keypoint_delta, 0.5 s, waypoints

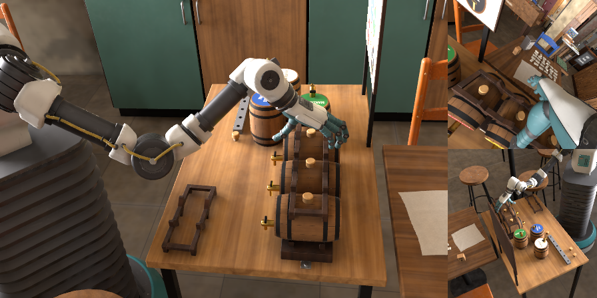R 143 722 959, -1 100 5, 100 1 -8, 96, tips 13 -34 109, 21 128 110, 4 127 111, -14 111 113, -28 94 104. Base. Camera 918, -6 60 79, 100 10 0

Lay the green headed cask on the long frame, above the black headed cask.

R500490500504499501495499501t501499497i500501497m500504497r501520491l498530480 B500500500
